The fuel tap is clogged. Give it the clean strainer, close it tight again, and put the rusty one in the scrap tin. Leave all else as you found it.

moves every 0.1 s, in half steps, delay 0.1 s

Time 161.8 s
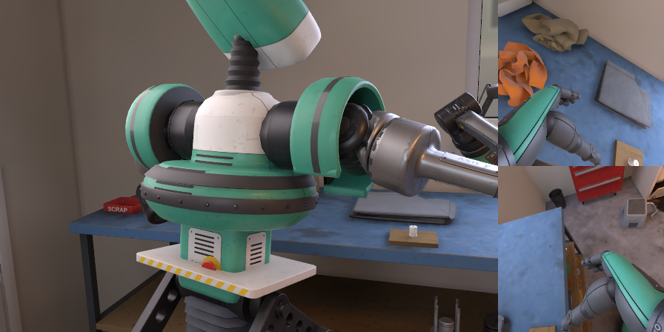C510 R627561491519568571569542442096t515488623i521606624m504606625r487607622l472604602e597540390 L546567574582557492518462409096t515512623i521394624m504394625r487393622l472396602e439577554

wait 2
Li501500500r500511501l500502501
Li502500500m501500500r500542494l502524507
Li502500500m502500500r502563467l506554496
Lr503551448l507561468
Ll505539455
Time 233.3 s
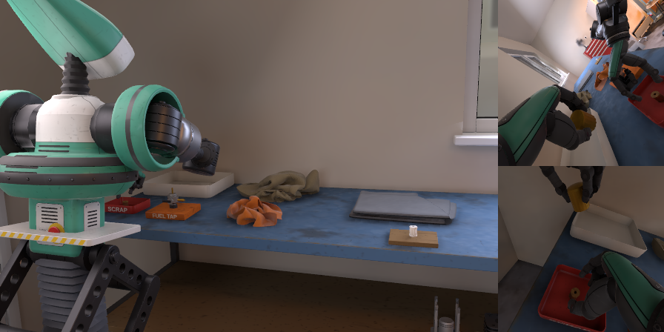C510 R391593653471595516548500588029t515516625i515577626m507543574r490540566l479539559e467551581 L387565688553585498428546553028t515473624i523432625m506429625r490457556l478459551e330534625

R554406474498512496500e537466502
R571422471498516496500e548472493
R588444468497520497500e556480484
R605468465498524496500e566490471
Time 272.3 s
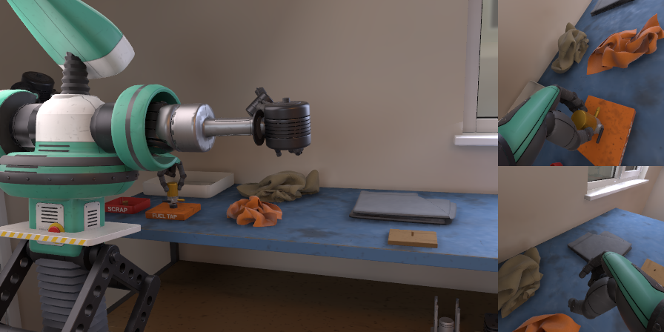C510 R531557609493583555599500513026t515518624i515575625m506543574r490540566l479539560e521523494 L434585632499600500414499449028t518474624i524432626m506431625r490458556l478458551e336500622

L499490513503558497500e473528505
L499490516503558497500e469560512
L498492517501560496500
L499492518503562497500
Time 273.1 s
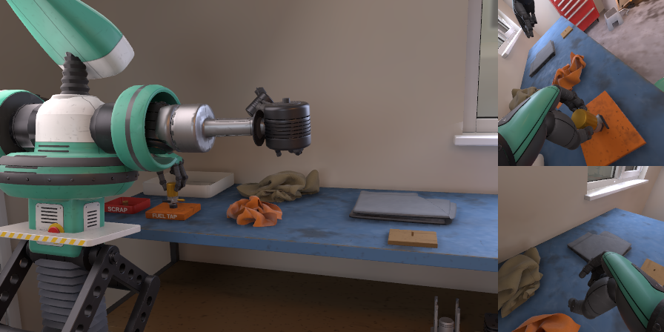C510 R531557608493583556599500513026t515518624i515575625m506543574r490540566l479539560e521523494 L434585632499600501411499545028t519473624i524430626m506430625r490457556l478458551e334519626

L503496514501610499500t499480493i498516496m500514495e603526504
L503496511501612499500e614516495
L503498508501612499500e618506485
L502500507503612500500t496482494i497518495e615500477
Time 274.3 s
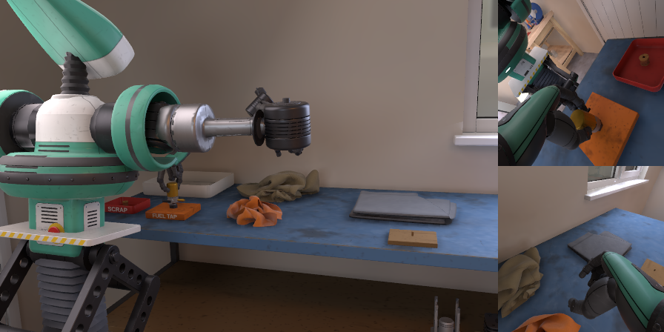C510 R531557608493583555599500513026t515518624i515575625m506543574r490540566l479539560e521523494 L435584633500600499574500567028t516472624i524431625m506429625r490457556l478458551e380524619

Lt503480494i498512497m500513496
Lt501491498i499505499m500506499
Lt499500500i500499500m500499500
L502500504500494500500t500501500
L502502504500490500500t500502500i500499500m500499500
L500502503500476500500t500502500i500499500m500499500
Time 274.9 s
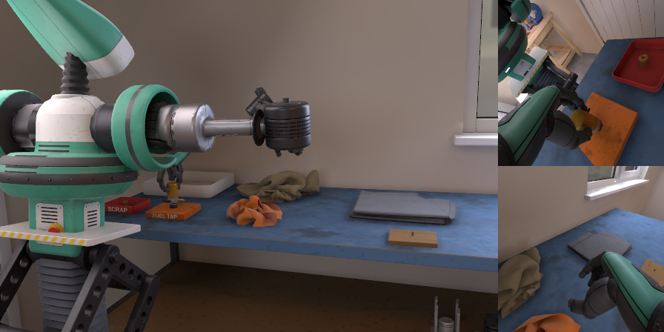C510 R531557609493583555599500513026t515518624i515575625m506543574r490540566l479539560e521523494 L435584633500600500574500567031t516474624i525429626m505427626r490457556l478458551e380524619

L499500501500456500500t500504500i500497500m500497500
L499498501500430500500t499507500i499495499m501496499r500502503l500501501e461504518
L500498503497406500500m501496499r500503504l500502505
L499496504497392500500i499498500m501498500r500502506l500501504e416504528
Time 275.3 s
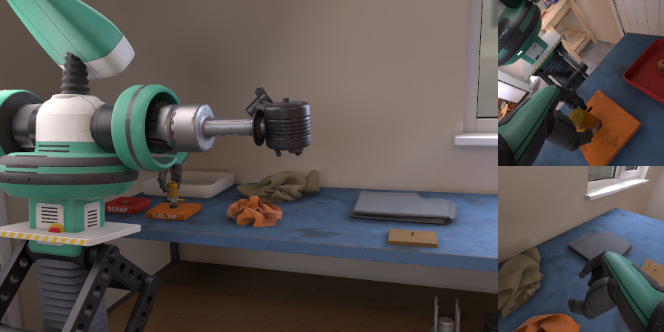C510 R531557609493583555599500513026t515518624i515575625m506543574r490540566l479539560e521523494 L435584634500600501551499586039t516478624i525426625m506423625r490458557l478459552e375525621

L497496503497388500500i500501500m500501500l500501503
L499494501497388500500m500502500l500500502e387494520
L499496501496388499500i499503500r500500502
L499496501496388499500r500500502l501500502e387484503
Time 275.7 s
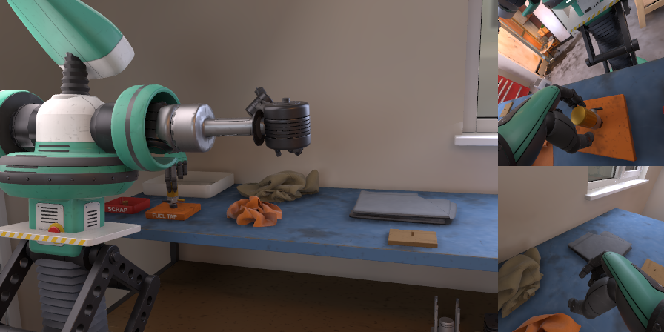C510 R531557609493583555599500513026t515518624i515575625m506543574r490540566l479539560e521523494 L434584634499600501476499597045t515482624i524422625m506422625r490460562l478460556e357525627

L499496501497388497500i499504500m500501500r500500502
L499494501497392497500m500502500r500500502l501500502e411462490
L500496500497398497500i499504500r500500502e433444486
L501496499497408497500i499504500m500501500e460426484
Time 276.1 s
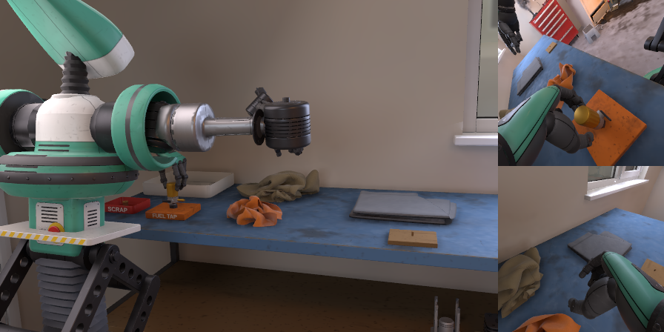C510 R531557609493583555599500513026t515518624i515575625m506543574r490540566l479539560e521523494 L434584634499600501419499559044t515482624i524423625m506423625r490460565l479460558e336520626

L501498496497426497500l500501501
L503498494499438499500i500501500
L501500493497442500500i501498500
L500500494497442500500e515448487
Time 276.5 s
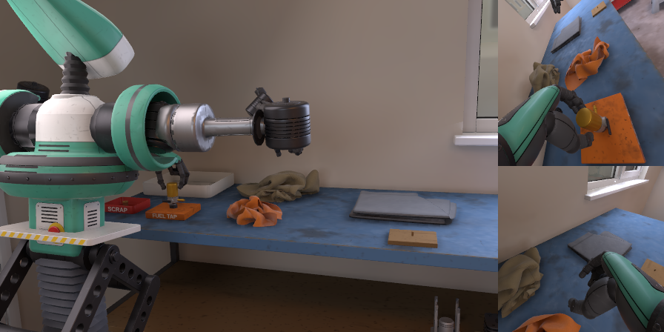C510 R531557609493583555599500513026t515518624i515575625m506543574r490540566l479539560e521523494 L434584634500600500400500501041t515482624i523427625m506424625r490460566l479461560e332506623

L500500494497440500500
L500500497499438501500i500499500
L500498500499432501500
L501500499497416503500
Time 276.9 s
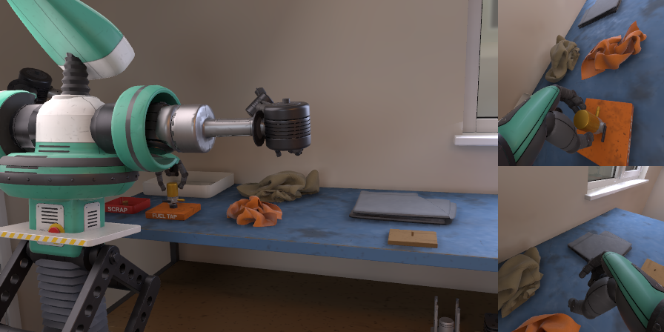C510 R531557609493583555599500513026t515518624i515575625m506543574r490540566l479539560e521524494 L434584633500600500411500454042t515482624i524425626m506424625r490460566l479461560e335498621

L501502499497398503500e565500507
L503502500499390501500
L503502500499388501500e595500499
L501504499497388503500
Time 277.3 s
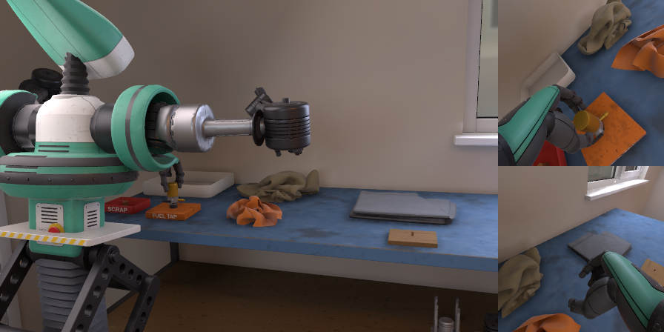C510 R531557609493583555599500513026t515518624i515575625m506543574r490540566l479539560e521523494 L434584634501600500460500408042t515482624i524424626m506424625r490460566l479461560e347499623

L501502499497388503500e599514489
L500504497496388504500
L500502497496386504500
L501502499494386503500e570540487
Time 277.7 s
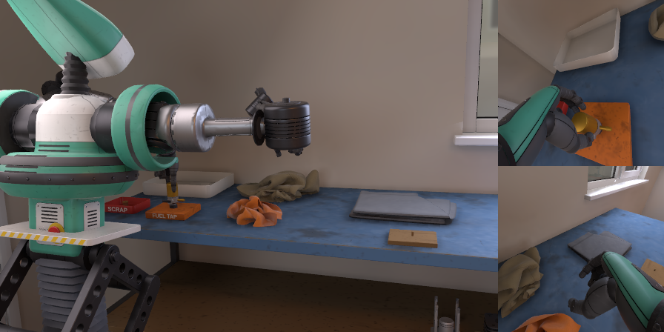C510 R531557609493583555599500513026t515518624i515575625m506543574r490540566l479539560e521523494 L434584634501600501538500408043t515482624i524424626m506424625r490460566l479461560e366502621

L500502500496394502500
L500502497496416502500
L499502499497442503500
L499500499499470501500
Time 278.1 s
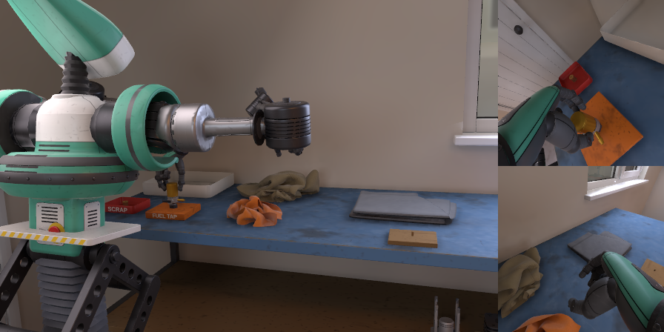C510 R531557609493583555599500513026t515518624i515575625m506543574r490540566l479539560e521523494 L435584634501600501590500457043t515482624i524424626m506424625r490460566l479461560e377510619

hold
hold
Li500501500
Lt500495500i500505500m500505500
hold
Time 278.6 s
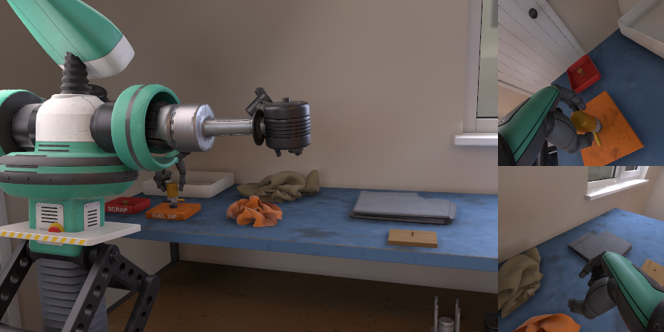C510 R531557609493583555599500513026t515518624i515575625m506543574r490540566l479539560e521523494 L435584633500600500595500470042t515482624i524425626m506424625r490460566l479461560e379512619

Li500505500m500505500
Lt500496500i500505500m500505500
Li500505500m500505500
Lt500501500i500506500m500499500
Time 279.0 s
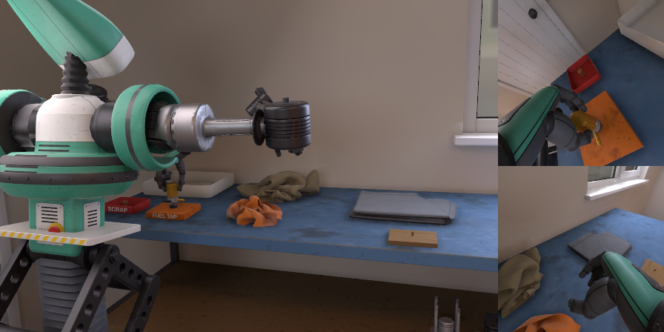C510 R531557609493583555599500513026t515518624i515575625m506543574r490540566l479539560e521523494 L435584633500600500595500469032t515477624i524431626m506430625r490460566l479461560e379512619

Lt500498500i500501500m500501500
Lt501488498i499505499m500506498r500500498l500499498
Lt501480495i499508497m499510497r500500497l501500497
Li499509497l501499497
L500500500500512500500t501481495i499510497m500511497r500500497l501499497
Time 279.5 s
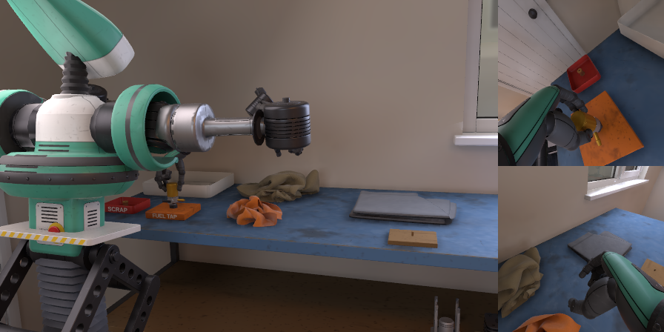C510 R531557609493583555599500513026t515518624i515575625m506543574r490540566l479539560e521523494 L435584633500600500595500469029t516476624i524433626m506431625r490460565l479461558e379512619

L500498500500530500500r500500497
L500498500501558499500r500500497l500500498e479474505
L499498499501588499500r500500497l500500498
L499496499503606497500e442456511
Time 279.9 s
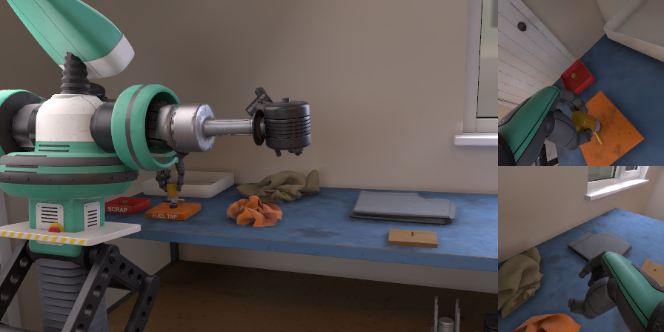C510 R531557609493583555599500513026t515518624i515575625m506543574r490540566l479539560e521523494 L435584633500600500586500449028t516475624i524434625m507431626r490460561l479460555e377510619

L499496499503612497500t501479494i498510497m499511496r500499497l500499498
L499496499504612498500t500476493i498511497m499512496l500499498e424464511
L497496500504612498500t500473491i498512496m499513495r500499498
L496494502503612497500r500499498l500499498e404482508
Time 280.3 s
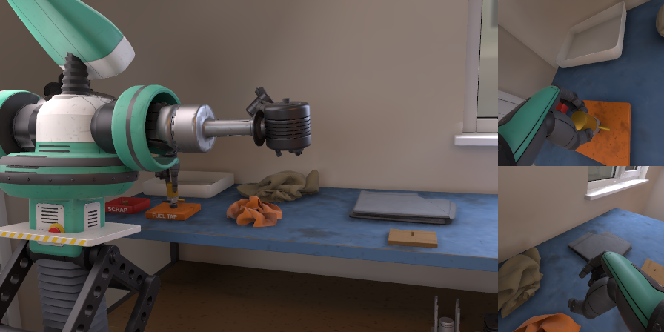C510 R531557609493583555599500513026t515518624i515575625m506543574r490540566l479539560e521523494 L435585633500600500525500403028t517476624i524434625m506432626r490459558l479459553e363502622

L494494503503612497500
L496492504503612497500r499499499e401494500
L494492506503612497500e412494494
L496492507504598496500e437490490
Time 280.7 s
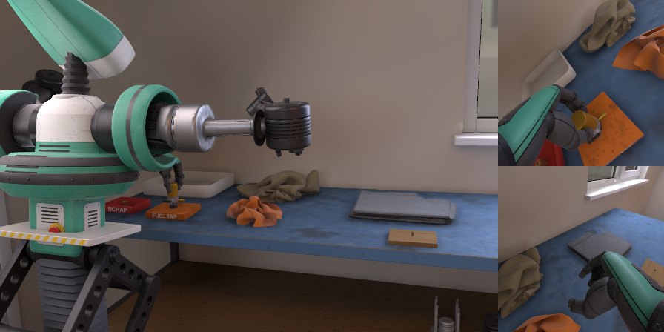C510 R531557609493583555599500513026t515518624i515575625m506543574r490540566l479539560e521523494 L435585632499600499447499415027t517475624i524434625m506432626r490458556l478458551e344500623

L497492509504578496500t498475492i498514496r500499500e466484490
L497490509503562497500e483486492
L499490513501556496500e482504499
L498490514501554496500e472540509
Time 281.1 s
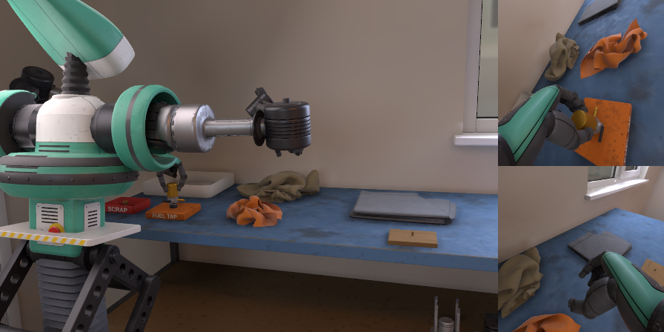C510 R531557609493583556599500513026t515518624i515575625m506543574r490540566l479539560e521523494 L434585632498600500408499462027t518475624i525434626m506432626r490457556l478458551e336497621

L499490516503556497500t496475492e471566516
L498490517503558497500e479574516
L498490517503560497500e490568513
L499492518503572497500e509570514
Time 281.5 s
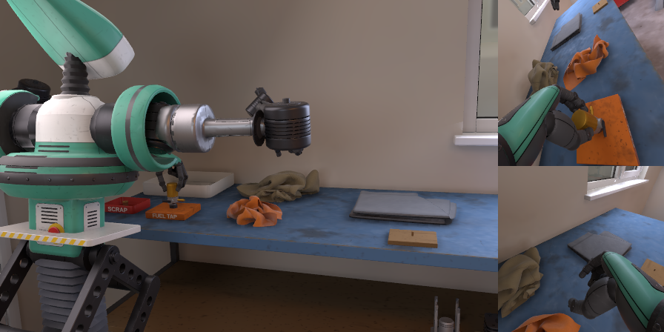C510 R531557608493583556599500513026t515518624i515575625m506543574r490540566l479539560e521523494 L434585632499600500400499503028t518475624i525433626m506432626r490457556l478458551e332508624

L499492518501588499500e531564513
L499494516501600499500t495477492i496517494e561554514
L500496514501606499500e582536509
L502496513501610499500t494479493i496520494m500515494e602526503
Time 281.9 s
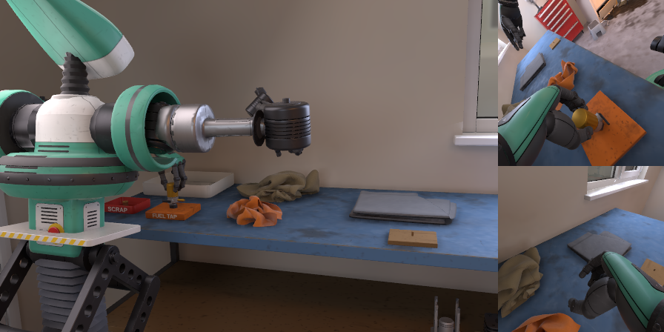C510 R531557608493583556599500513026t515518624i515575625m506543574r490540566l479539560e521523494 L434585632499600501415499553027t518473624i526430626m506431626r490457556l478458551e338521627

L503498511501612499500e614518495
L502498510500612500500e618510485
L503500508501612501500e614502476
L502500507503612500500e604496472
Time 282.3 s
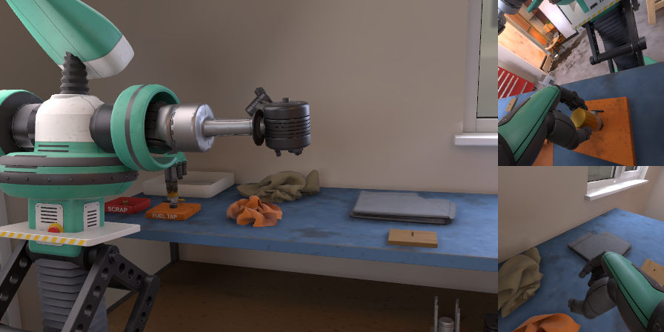C510 R531557608493583555599500513026t515518624i515575625m506543574r490540566l479539560e521523494 L434585633501600500490500599027t515472624i525430626m506429626r490457556l478458551e360525626

L503500506503612500500t500480493m500518493
L503500506504594501500
L503500503504570501500t504479494i497517495
L502500504501540501500
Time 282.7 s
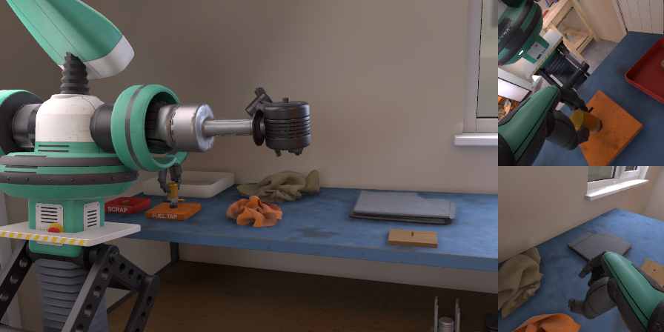C510 R531557608493583555599500513026t515518624i515575625m506543574r490540566l479539560e521523494 L434584633501600499556500583027t511473624i525432626m506429626r490457556l478458551e377525621

L502500504501516501500
Lt505477493m500516494
hold
Lt505479494i497514496m500515495
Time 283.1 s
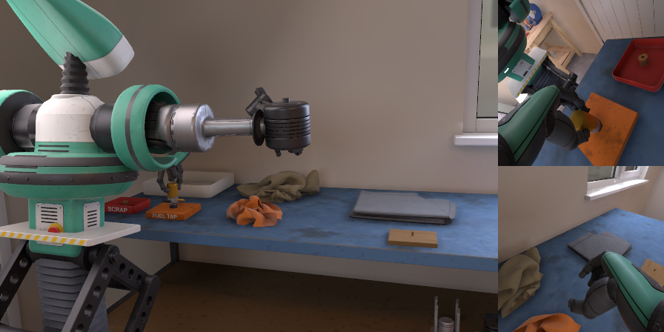C510 R531557608493583555599500513026t515518624i515575625m506543574r490540566l479539560e521523494 L434584633500600500575500566027t511474624i525433626m507430625r490457556l478458551e379524620

Lt502490498i498506498m500507498
Lt499500500i500499500m499500500
L503500503500494500500t500501500m500499500e501494499
L503500503500490500500t500502500i500499500m500499500
L501500501500474500500t500503500i500499500m500499500
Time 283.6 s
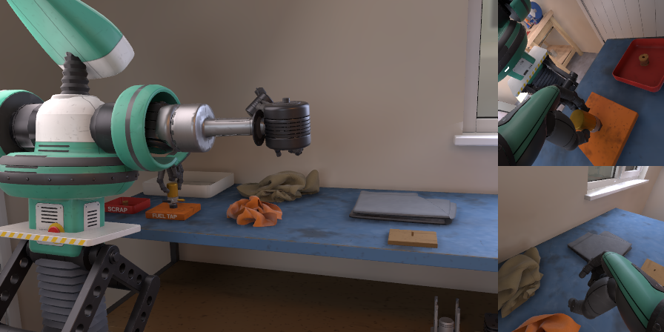C510 R531557609493583555599500513026t515518624i515575625m506543574r490540566l479539560e521523494 L435584633500600500574500568031t511475624i525430626m506427626r490457556l478458551e380524619

L500500503499456501500t500504500i500497500m500498500
L500500503497430500500t502507500i499493499m500495499r500500503l500502504
L500498503497406500500t503505500r500501504l500501503e438506524
L499498501497392500500t503503500i498495499r500502507l501502506
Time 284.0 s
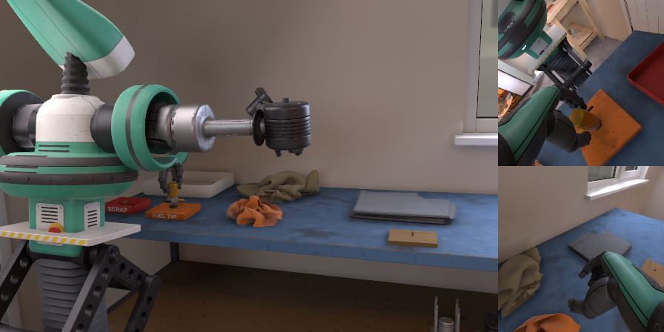C510 R531557609493583555599500513026t515518624i515575625m506543574r490540566l479539560e521523494 L435585634500600500543499590042t512480624i525425626m507422626r490457558l478459553e376525621

L499496501497388500500i498499500m499500500l501501503e400498527
L497496503497388500500i499501500m500502500r500500503l500500503
L497494503497388500500t501500500i500503500m500504500r500500502l500500502e386488513
L497496500496388499500i500504500m500503500r500500502
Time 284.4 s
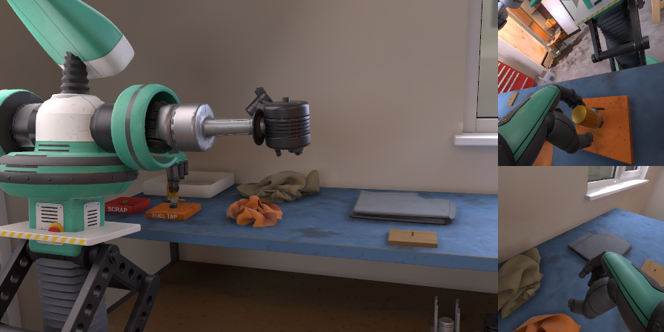C510 R531557609493583555599500513026t515518624i515575625m506543574r490540566l479539560e521523494 L434585634499600501466499594046t514482624i524421625m506422625r490459563l478460557e357525626

L497496500497388497500i500505500l501501502e395474497
L497496500497390497500
L499494499497394497500i499504500r500501501e435438485
L501496496497408497500e468422484
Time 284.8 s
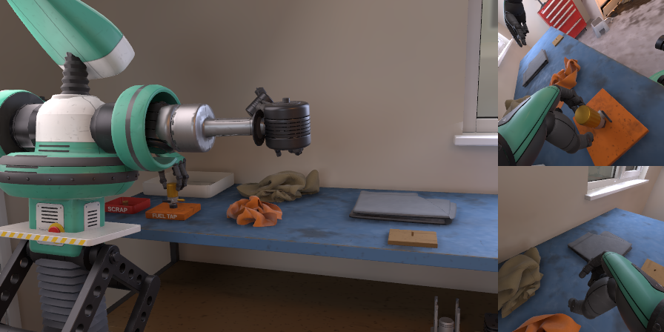C510 R531557609493583555599500513026t515518624i515575625m506543574r490540566l479539560e521523494 L434585634499600501409499541043t515482624i524424625m506424625r490459565l479461559e336520626

L503496494497426497500
L503500494499440499500i500499500
L501500496497446500500
L498500496497446500500e522446485
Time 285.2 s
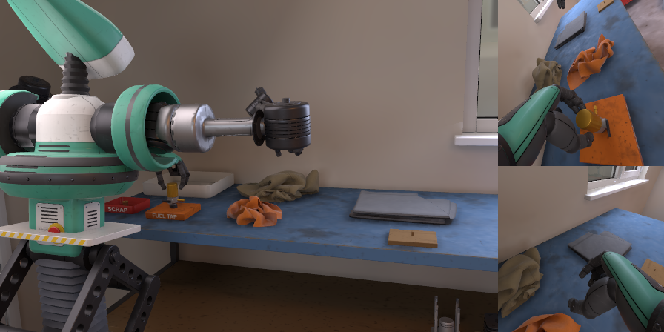C510 R531557609493583555599500513026t515518624i515575625m506543574r490540566l479539560e521523494 L434585634500600500401500490042t515482624i523426625m506424625r490460566l479461559e333504623

L497500494497444500500e507486496
L498500496499442501500e497526509
L499502501499440501500e495542514
L500498503499424501500
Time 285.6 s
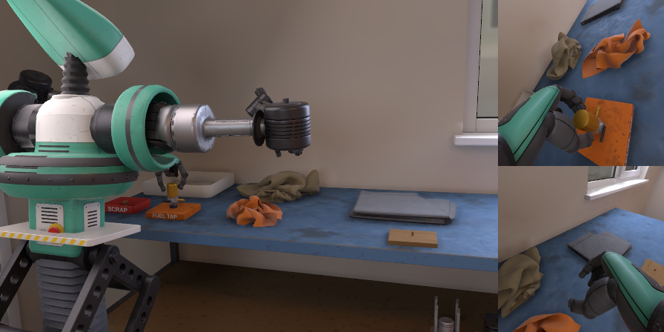C510 R531557609493583555599500513026t515518624i515575625m506543574r490540566l479539560e521524494 L434585633500600500413500451042t515482624i523425625m506424625r490460566l479461559e335500622

L500502500497404503500
L503500497499392501500
L503502497499388501500
L503502497497388503500e600508499
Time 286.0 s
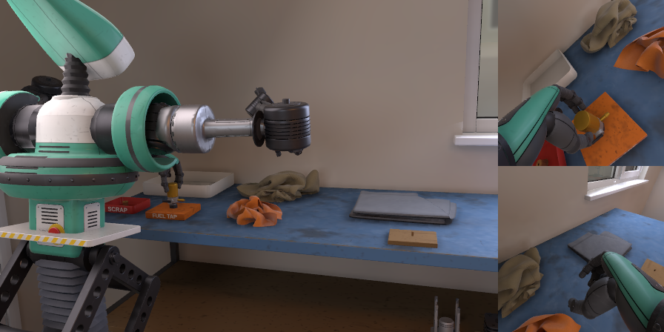C510 R531557609493583555599500513026t515518624i515575625m506543574r490540566l479539560e521524494 L434584633501600500464500407042t515482624i523425625m506424625r490460566l479461559e343504624

L501504499497388503500
L501502499497388503500e594516488
L500504497496388504500e590522483
L501502499496388504500e579522481
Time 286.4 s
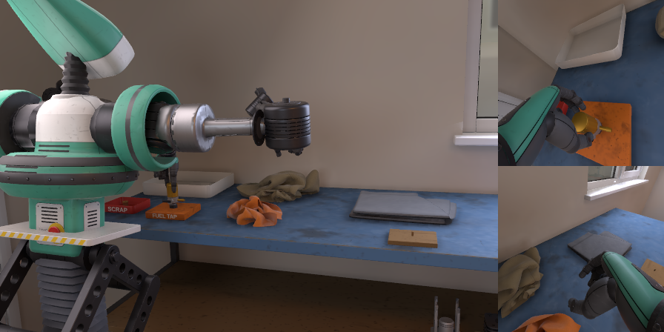C510 R531557609493583555599500513026t515518624i515575625m506543574r490540566l479539560e521523494 L434585634502600501533500406042t515482624i523425625m506424625r490460566l479461559e363507623

L501502499496390504500
L501502499496408502500
L501500499497434500500e531512488
L499500499499464501500
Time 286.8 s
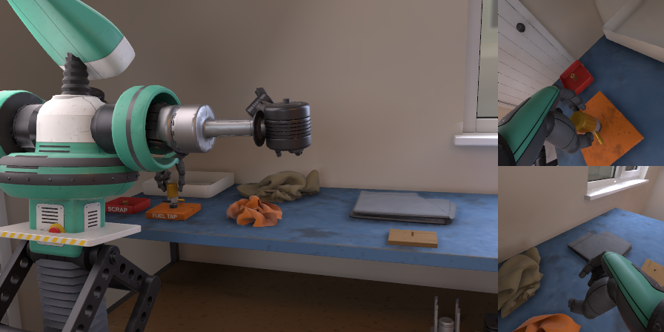C510 R531557609493583555599500513026t515518624i515575625m506543574r490540566l479539560e521524494 L435585633500600500589500454042t515482624i523425625m506424625r490460566l479461559e376514620

hold
L499502499500498500500
hold
hold
Lt500499500i500502500m500501500
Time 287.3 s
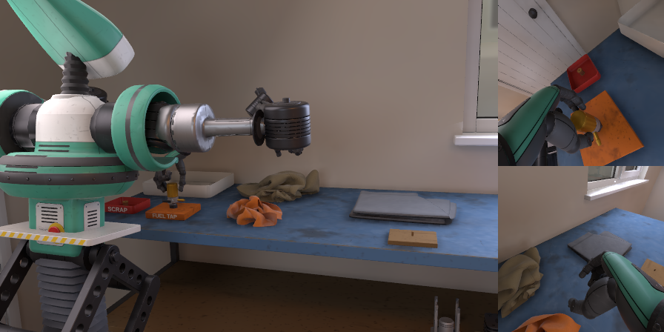C510 R531557609493583555599500513026t515518624i515575625m506543574r490540566l479539560e521523494 L435585633500600501595500469042t515482624i523425625m506424625r490460566l479461559e378514619

L500498500t500496500i500505500m500505500
hold
Lt500496500i500505500m500505500
Lt500496500i500505500m500505500
